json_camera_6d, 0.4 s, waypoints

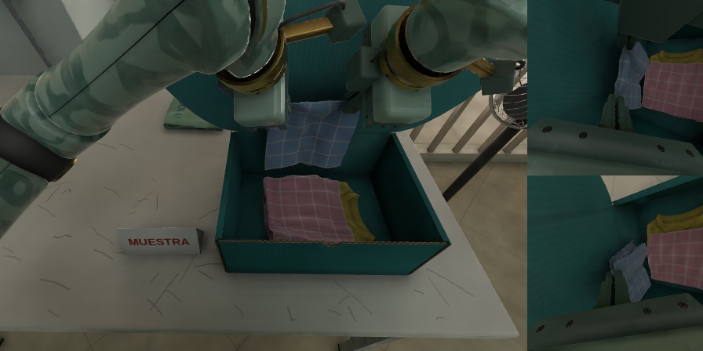R 127 -105 357, -10 6 99, 0 100 -6, 3. L 27 -102 354, 29 5 96, -1 100 -5, 3. Base. Head 0 50. Camera 415, 0 -64 -77
{"right": {"position": [0.127, -0.105, 0.357], "rotation": [0.994, 0.005, 0.105, 0.000, 0.998, -0.056], "gripper": 0.003}, "left": {"position": [0.027, -0.102, 0.354], "rotation": [0.958, -0.007, -0.285, -0.009, 0.998, -0.054], "gripper": 0.003}, "base": [0.000, 0.000, 0.000], "head": [0.000, 0.872]}

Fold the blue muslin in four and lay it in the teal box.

{"right": {"position": [0.128, -0.088, 0.380], "rotation": [0.990, 0.001, 0.141, 0.002, 1.000, -0.023], "gripper": 0.000}, "left": {"position": [0.027, -0.086, 0.378], "rotation": [0.967, -0.001, -0.253, -0.006, 1.000, -0.027], "gripper": 0.001}, "base": [0.000, 0.000, 0.000], "head": [0.001, 0.869]}
